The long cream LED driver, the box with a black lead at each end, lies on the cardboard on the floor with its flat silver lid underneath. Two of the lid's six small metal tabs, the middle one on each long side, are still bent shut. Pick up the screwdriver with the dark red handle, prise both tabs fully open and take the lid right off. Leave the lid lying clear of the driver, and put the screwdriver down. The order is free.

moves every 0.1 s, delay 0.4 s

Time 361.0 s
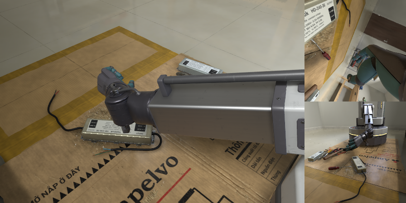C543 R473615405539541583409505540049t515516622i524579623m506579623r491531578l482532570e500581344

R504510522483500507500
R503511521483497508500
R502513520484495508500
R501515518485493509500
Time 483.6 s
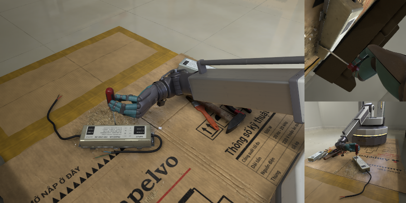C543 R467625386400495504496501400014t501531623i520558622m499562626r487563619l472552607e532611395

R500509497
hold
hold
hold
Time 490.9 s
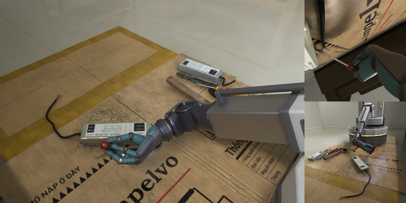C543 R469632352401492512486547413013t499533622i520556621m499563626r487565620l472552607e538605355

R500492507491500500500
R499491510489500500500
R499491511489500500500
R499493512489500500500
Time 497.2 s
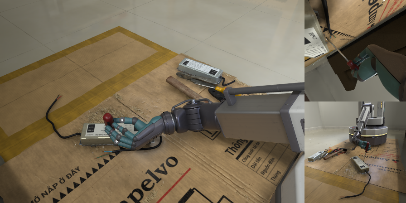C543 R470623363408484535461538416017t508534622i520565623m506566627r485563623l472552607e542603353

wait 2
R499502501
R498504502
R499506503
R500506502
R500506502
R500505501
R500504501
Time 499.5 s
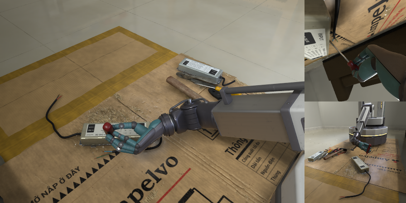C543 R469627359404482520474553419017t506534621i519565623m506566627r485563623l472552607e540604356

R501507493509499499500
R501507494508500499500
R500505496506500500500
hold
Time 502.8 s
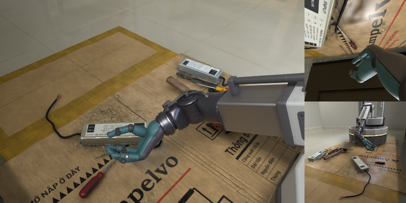C543 R470619350401488499491583446029t515526622i521570624m504570623r488567619l472571608e540586348

hold
hold
R499500501499501500500
R494497504497505501500
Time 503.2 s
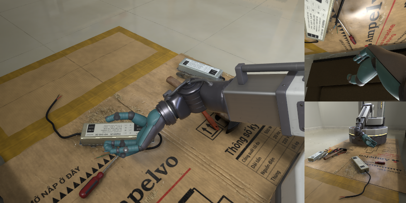C543 R470612349401488499491583446054t515514622i521582624m504582623r487582619l472583606e540582348

R485493510491512501500
R477489517484520502500
R471486523476528503500
R469486527467536504500
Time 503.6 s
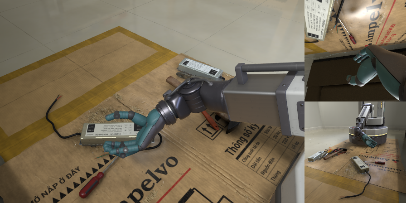C543 R469612350401488500490583445055t515513622i521582623m504583623r487583619l472584606e539582348

R470489528458541505500
R474496525450544506500
R479505518444546507500
R485516505439547507500
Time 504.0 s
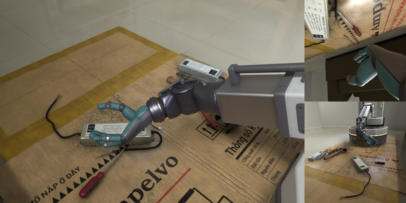C543 R459607359407489535467566432055t515513622i521582623m504583623r487583619l472584606e532581344

R491524490437547507500
R494529474438545506500
R497531461441542504500
R498529451446539501500
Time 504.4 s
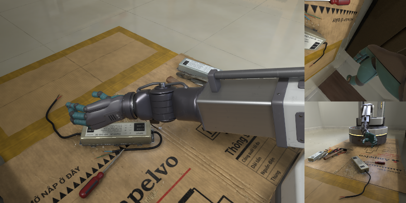C543 R451609370445528579420510441055t515513622i521582623m504583623r487583619l472584606e518578335

R500525447454534498500
R501519450463527497500
R501512458472520497500
R501507471481513497500
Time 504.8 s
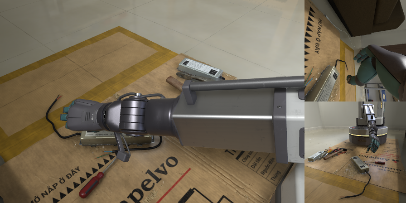C543 R450623357485586549403478509055t515513622i521582623m504583623r487583619l472584606e506575324

R500503486490507498500
hold
hold
hold
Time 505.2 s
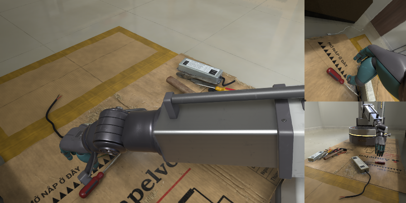C543 R451630336499600505414496550055t515513622i521582623m504583623r487583619l472584606e500573316

hold
R502508499501500502500t500503500i500497501m500498500r500498500l500498500
R503517499503500504500t500502499i500498500m500499499r500495500l500496501
R503526498505500507500t501514498i500492500m500496499
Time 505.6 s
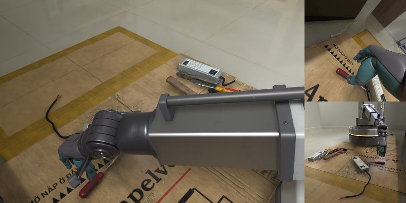C543 R451631334500600500416500554055t515513622i521582623m504583623r487583619l472584606e499573316

R504530498505501508500t500501500i500504500m500498500r500499500l500503499
R504531498505501508500t500500501i500502500m500497500r500499500l500501500
R503528499504500506500t500496500i500498499m500500501l500499500
R502522499502500504500t501517496i500485498m500495499
R501517499t500499500i500503500m500499500l500499500
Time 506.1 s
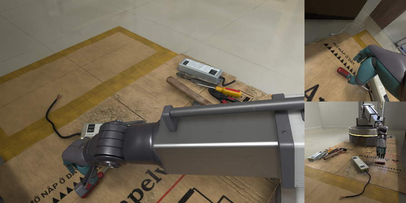C543 R451639333493600505416491553044t515520621i521577623m504580622r487579619l472581607e503583313

R500514500t500497501i500504501l500499500
R500511500t499492502i500505501r500499500l501498501
R500507500t500496500r500500501l500499500
Rr500501500
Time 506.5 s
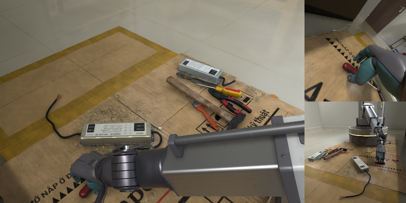C543 R452649333486598510417483554035t516525621i521572622m504577623r487579619l472581606e506594311

R500504501t500496500r500501500
Rt500496501
Rt500498501i500492499m500498500r500498500l500498500
Rt500501501i500489499m500495500r500495500l500495501
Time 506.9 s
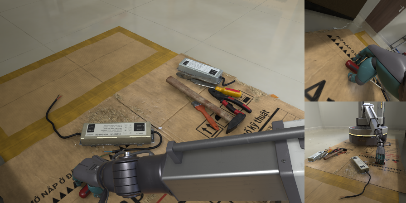C543 R452652333486599509417483554043t515520621i521578623m504578623r487578620l472580607e506596311

Rt500502501i500491500r500495500l500496501
Rt500503501i500496500m500495500r500495500l500496501
Ri500496500m500495500r500495500l500494500
Rt500504500i500494499m500495500r500495500
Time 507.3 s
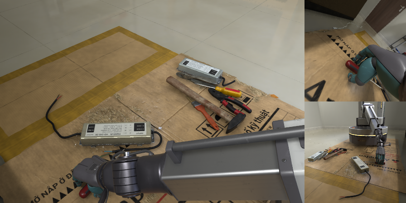C543 R452652333486599509417483554041t515519621i521574623m504577623r487578620l472579607e506596311

Rt500505500m500495500r500495500l500496500
Rt500505500i500496500m500495500r500495500l500495500
Rt500505500m500495500r500495500l500494500
Rt500505500i500498500m500495500r500495500l501494500
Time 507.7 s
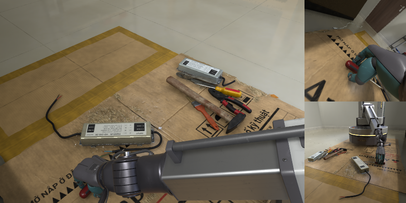C543 R452652333486599509417483554033t515520622i521566623m504570623r487572620l472572608e506597311

Rt500505500i500497499m500495500r500495500l501495500
Rt500505500i500496499m500495500r500494500l500496500
Rt500501500i501500500m500497500r500499500l500495500
Rt501509498i500499500m500499499r500498499l500497500
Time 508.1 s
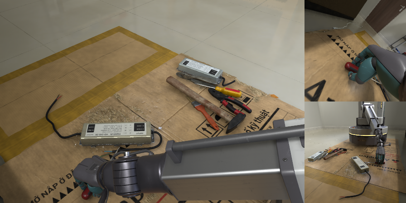C543 R452652333486599509417483554024t515524622i521561623m504564623r488565620l472566608e506597311

Rt501518495i500495499m500498498r500497499
Rt502524492i499491497m500495497
Rt501521493i499489497
Rt501521493i499487496m501492497r501496499l500498500
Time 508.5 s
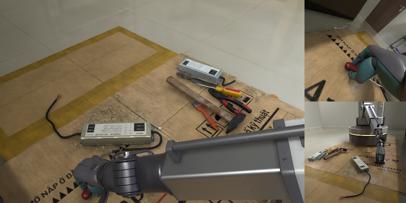C543 R452652333486599509417483554021t515525622i521560622m504561623r487562620l472560608e506597311

hold
hold
Rt503532486i499481494m500489496r500495498
Rt505542477i499474490m500486494r500493498
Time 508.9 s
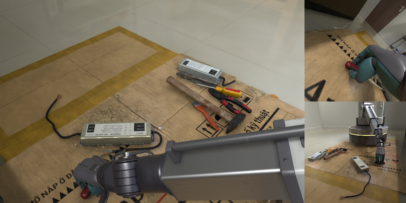C543 R452653333486599509417483554018t516528622i521561622m504561623r487561620l472559608e506597311

Rt505543476
Rt505544475i500474489m501485494r501495498l500499500
Rr501494498
hold
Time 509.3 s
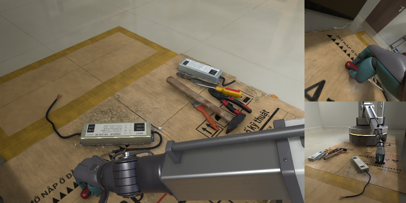C543 R452653333486599509417483554017t516528622i520560622m504560623r487560619l472557608e506597311

R501502500
R503497502
R505491504
R506486504499498502500
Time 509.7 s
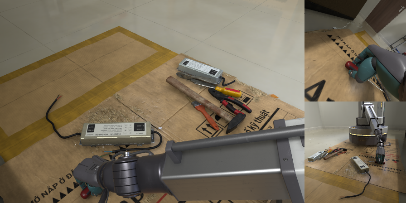C543 R452653333486598509417483554016t516529622i520560622m503559623r487559619l472556607e506598311

R507481501497495504500
R508483498495492506500t502544474i500472488r501496499
R509486496493491508500
R509489497494492508500
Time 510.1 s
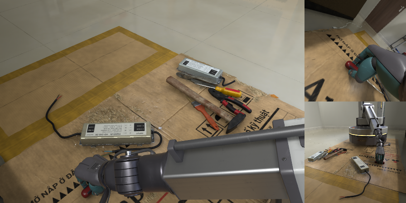C543 R454651334485598509417483553016t517529622i520560622m503559623r487558619l472556607e508594313

R508490498495493507500
R507491499495493506500
R508492499494492507500
R509492500494492507500
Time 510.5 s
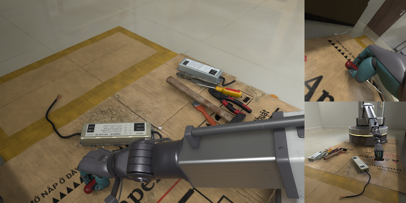C543 R457645332476597500414478546016t517529622i520560622m503559623r488558619l472556607e516590317

R510491500494492508500t502543475m502485493r500495498
R510490500494491509500
R511489501493490509500
R511490502493490509500
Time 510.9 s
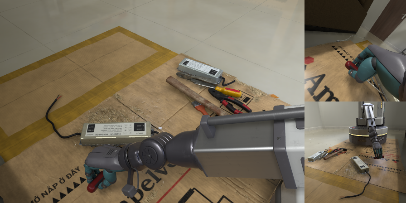C543 R460641331467594490412473538016t517529622i520560622m503559623r488559619l472556607e523590322

R512491504493490509500
R511493504493491509500
R509495504495493507500
R506497503496495504500t501543475
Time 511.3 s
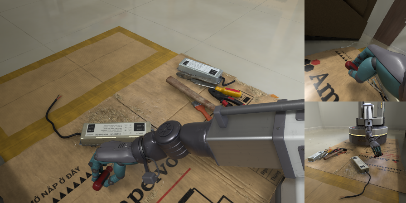C543 R464636331458588477411465529016t517529622i520560622m506559623r487558619l472556607e530591330

R503498501498497502500
hold
hold
hold
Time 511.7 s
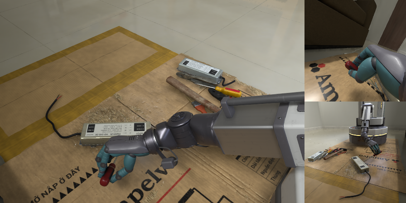C543 R468633332452580465412457522016t517529622i520560622m506559623r487558619l472556607e535594336

R500500501500501503500
R500499502500502507500
R501499503501503510500
R501499503501504512500
R500500503501504513500
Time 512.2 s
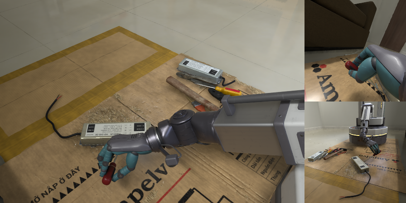C543 R468633332451579463413456521016t516529622i520560622m506559623r487559619l472556607e535594337

R500501504500504512500
R500502503500503508500
R500501501
hold
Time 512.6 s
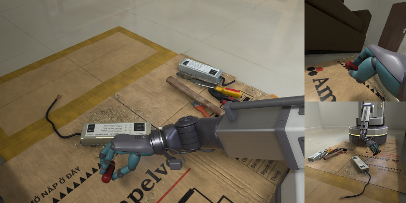C543 R468632334438571467422443524016t516529622i520560622m506559623r487559619l472556607e538601336

hold
Rt500543476i499473489m499484492r501495498
hold
R500500500500499499500
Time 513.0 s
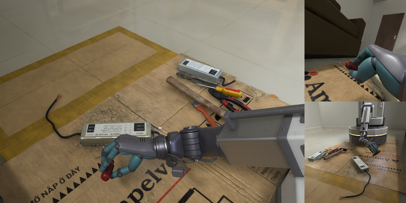C543 R468632335431565470428436527016t516529622i520560622m506559623r487559619l472556607e539604335

R499500500500498497500t502544475i498476490
R499500500500496493500
R498499500500493489500
R497499500501491485500
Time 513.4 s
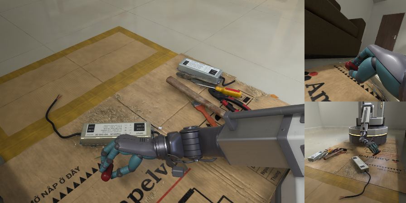C543 R468632334431565469428436527016t514528622i522558622m505559623r488560620l472556607e539604335

R497499500501490482500
R497499500501489481500
R497499500501489481500t505544475i500475490
R497499499501489482500
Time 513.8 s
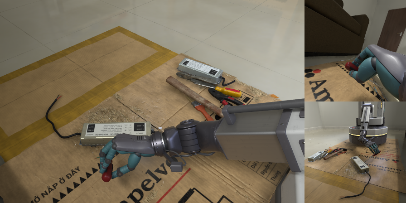C543 R467632334441573464419445521016t513528622i520559622m505559623r487561620l472556607e535598339

R497500499501489481500
R497501500501489481500
R496501500501490481500
R496501500501490481500
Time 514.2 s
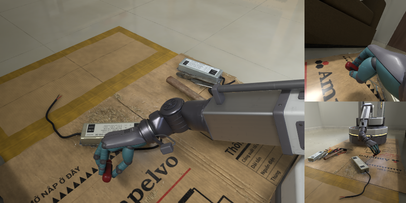C543 R467633334469585458405469506016t513528622i520558622m505559623r487561620l472556607e526588345

R496501500501490480500
R496502500501489481500t506545474i499477490
R496502500501490481500
R497502499501490481500
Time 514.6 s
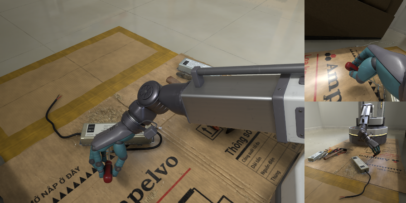C543 R467634333499590457400495491016t513528622i520558622m505559623r487561620l472556607e512581349

R496502499501490481500
R497503499500490481500
R497502499500491484500
R498501499501492487500
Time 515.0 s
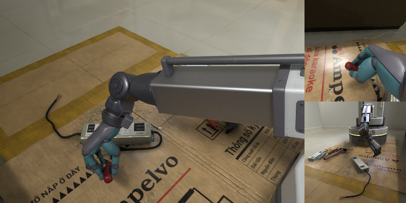C543 R466634333531586460405523477016t514528622i522558622m505559623r488561620l472556607e496578352

R498501500501495491500
R499501500500497494500
hold
hold
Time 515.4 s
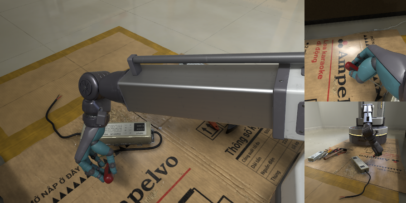C543 R466635333556576466418545465016t514528622i522558622m505559623r488561620l472556607e481579352

Rt506545474i497477491m500484491
hold
hold
Rt506545474i497478491m498483491
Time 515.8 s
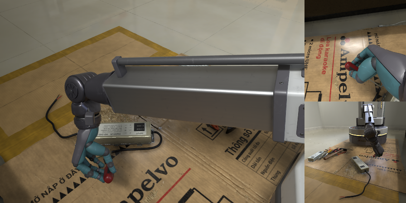C543 R466635333563571469423552462016t514528622i522558622m505559623r488561620l472556607e477580352

R500499500
R500496500
R500493501i499477490m496482490
R500493501500501500500
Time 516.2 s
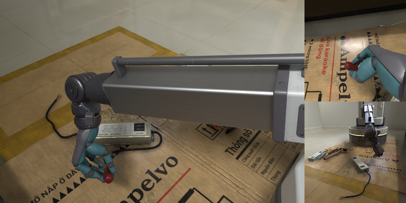C543 R466635333563572469423551462016t515527622i522558622m508559623r488560620l472556607e478580352

R500495502500503501500i499475490m498483491
R501497504500506502500t505545473i498476490m503489495r501496499
R501499506500508503500
R501501505499508503500
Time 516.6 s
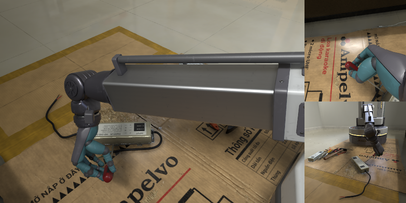C543 R466633333563572469423551463016t516528622i522559622m501558622r488558619l472556607e478578352

R501501504499507502500t503544474i499473489m502486493
R501500503500504501500t502542475r500495498
hold
hold
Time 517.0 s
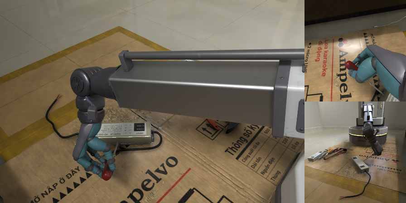C543 R466633335557573463418548471016t517530622i520561622m502559623r488559619l472556607e482577354

hold
R498499497
R495498495
R494497495
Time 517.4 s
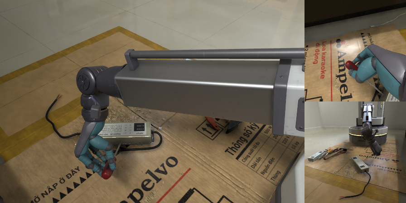C543 R466633336555574461416548474016t517529622i521561622m501559623r488558619l472556607e484577355

R494497496
R496498497t501543476
hold
hold
hold
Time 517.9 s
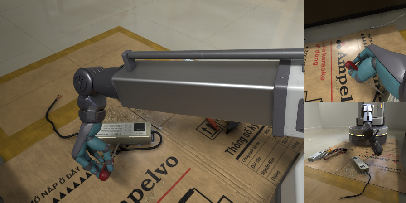C543 R464632334555574461416548473016t517529622i521561622m501559623r488558619l472556607e482577353

Rt493516498i500498500m503497501r500499500l500501500
Rt493518497i500497499m503496500
Ri500495499m503493500r500497500
Rt496518496i499493499m503489497r500493499
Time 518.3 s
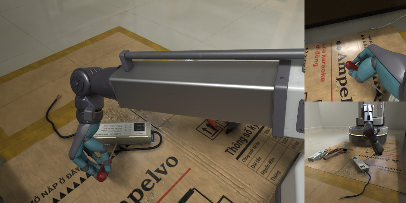C543 R464632333555574461416548473016t517529622i521560622m501559623r488559619l472556607e481576353

Ri499489497m502485494r501489497
Rt497518496i499487496m501486493r501488496
Ri500488497m500488494r501491497
hold
